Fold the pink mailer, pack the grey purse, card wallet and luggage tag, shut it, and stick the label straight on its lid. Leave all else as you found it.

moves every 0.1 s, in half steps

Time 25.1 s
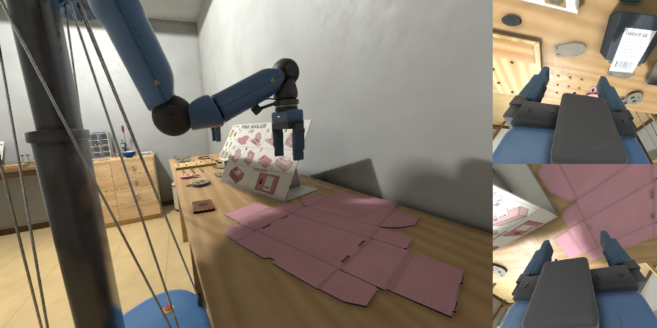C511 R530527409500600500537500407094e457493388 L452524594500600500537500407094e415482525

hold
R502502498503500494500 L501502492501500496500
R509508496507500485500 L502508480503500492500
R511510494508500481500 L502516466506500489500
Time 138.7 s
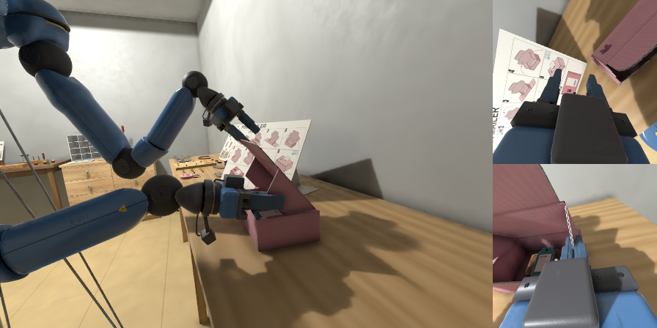C511 R517542360595520525526498404006e388538314 L506511422568574502441555441050e409524419

L529476477523520520500
L529482454521518520503
L528490426519516518500
L526498405517516515504
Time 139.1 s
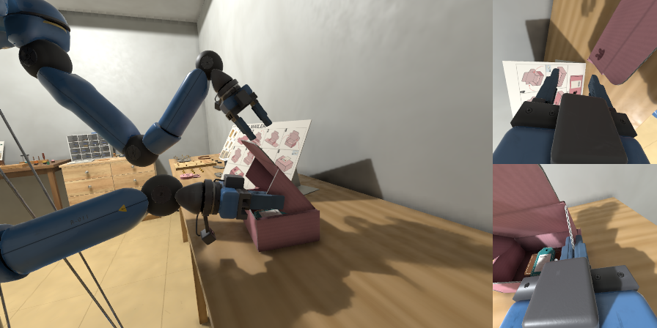C511 R517542360595520525526498404006e388538314 L512508412556583505426553459059e422514413

L525500399517516515500
L522502402517516515503
L517502406516514515500
L504504423510510510500
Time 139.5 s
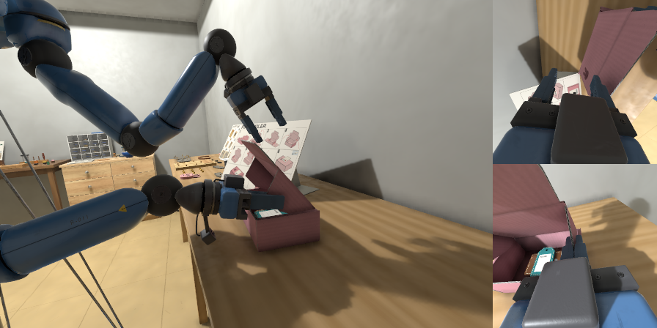C511 R517542360595520525526498404006e388538314 L517508390547588511416548475066e429505400

L485506448
L473516471499502504500
L471526482498500512500
L475534491495500517500
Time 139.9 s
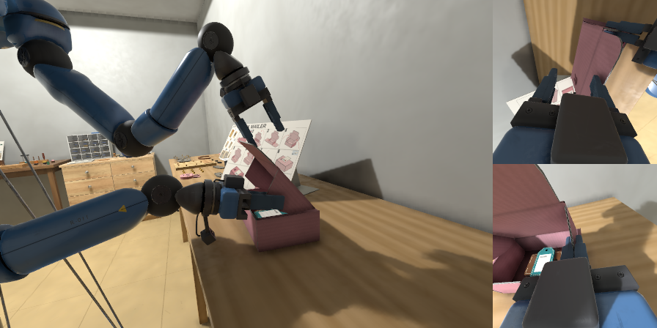C511 R517542360595520525526498404006e388538314 L512511382542590511413543478066e427505396

L481542492494500519500
L487548495494500519500
R502496500500500500500 L496552499494500519500
L504552503495500517500
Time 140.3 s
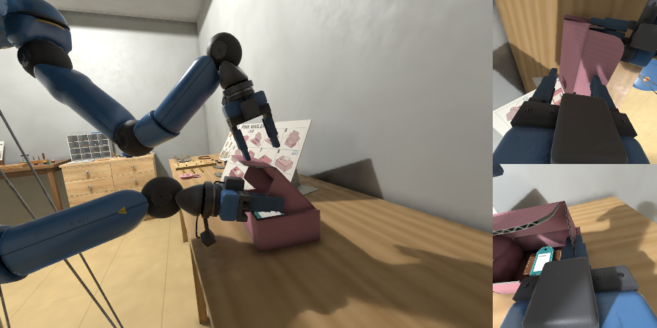C511 R517543360594521526526498404006e388538314 L509519380530595508408531476066e428505397

L513548505495500515500
L515546505498500510474
L515544505500500500500
L515536505501500492462
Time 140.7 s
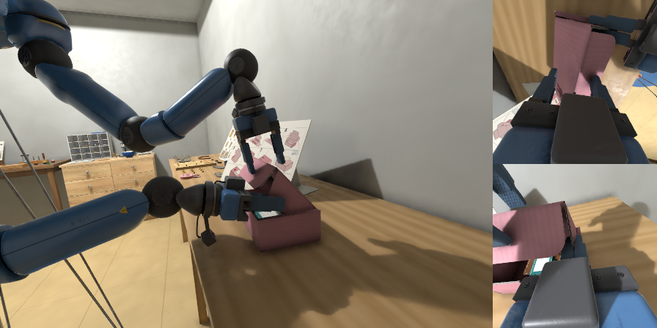C511 R517543360594521525526498404006e388538314 L512528381520598505405520476066e430503398

L517524505502500490500
R498498502500500500514 L515512505501500492500
hold
hold
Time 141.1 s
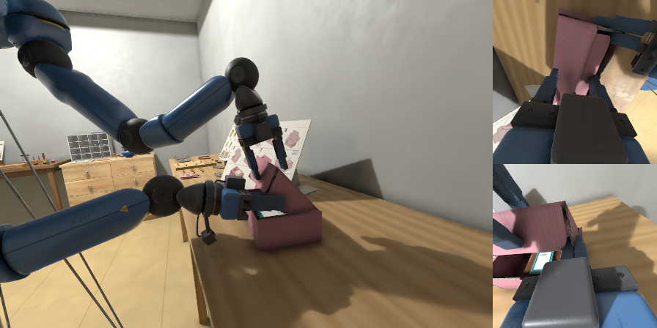C511 R517543360595521525526498403006e389538314 L514532381524597506406524477062e429504399

hold
hold
hold
R488498498
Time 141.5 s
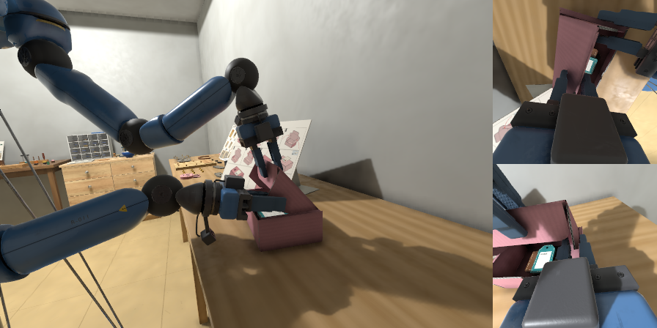C511 R517542360594521525526498403020e388538314 L515532382525597506406526477030e429504399

R471494493
R454490487
R444488484
R450486472
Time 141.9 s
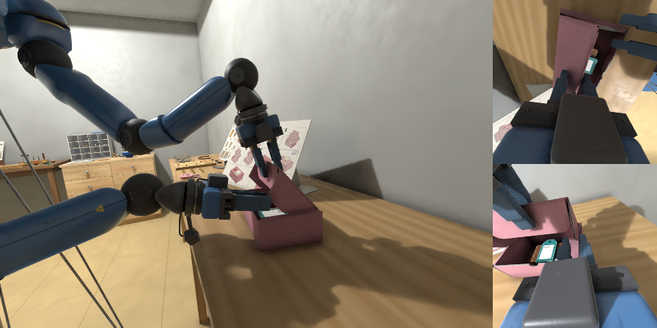C511 R508540358594521525526498404020e380538310 L515532382525597506406526477029e429505399

R467482457
R483486458
hold
R501498496
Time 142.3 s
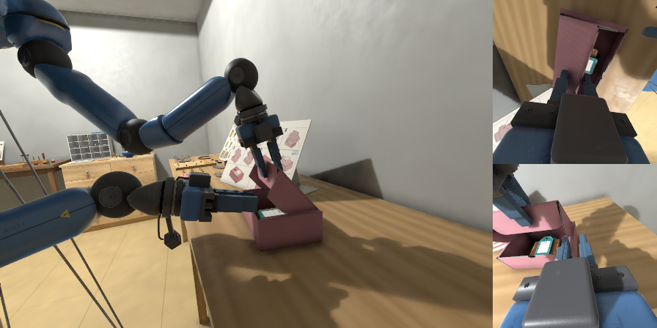C511 R503538351594521526527498404020e373537308 L515532382525597506406526477029e429505399

hold
hold
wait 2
R502502500
hold
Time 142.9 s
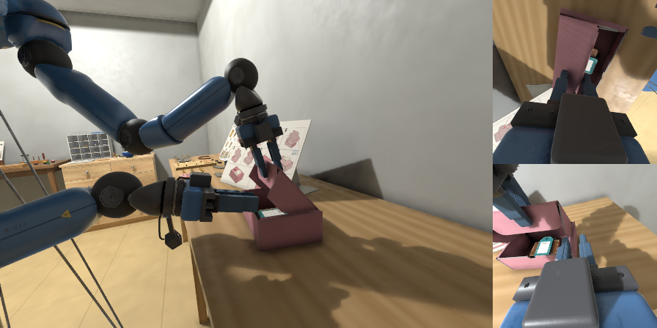C511 R503538351594521525526498404020e373537308 L515532382525597506406526477029e429505399

hold
hold
R504494478 L492512499501498492500
R507490461 L484524497503498484500
R505492470 L480530496503500482500
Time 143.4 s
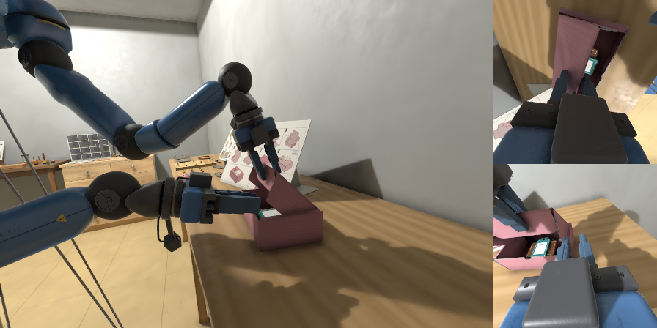C511 R504537346594521526526498404020e373537309 L513534381531595508408532477029e424509398

L483532495503500482500
L487534495503498484500
L489536496503498486500
L490538498502500490500
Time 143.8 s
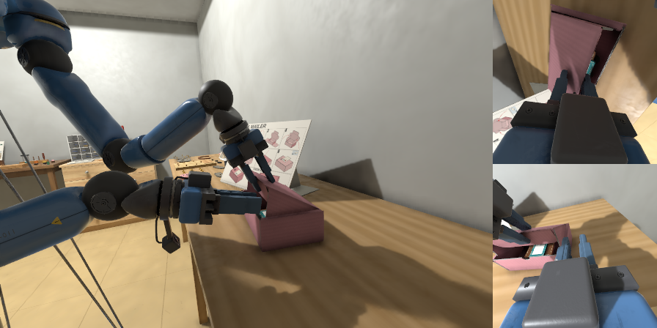C511 R504536345594521526526498404020e372537310 L510540381543590511413544478029e415518399

L490536498501500494513
L488528498498500500500
L484518497497500504525
L482512497
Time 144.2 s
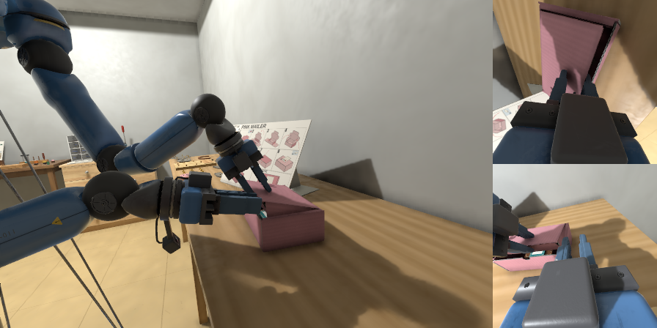C511 R504537345594521525526498404020e372537310 L507545380545588511414547478036e410521399

L482508497499500504534
L483506495499500504500
L483506495497500504513
L484510497
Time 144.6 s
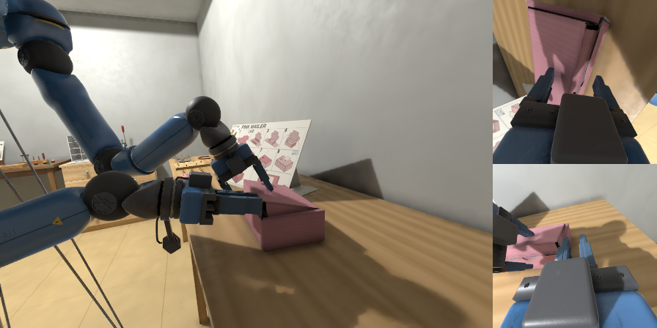C511 R504537345594521525526498404020e372537310 L503547379543590511413544478078e408523400

L486514497500500502500
L489526496
L494534499
L496534499
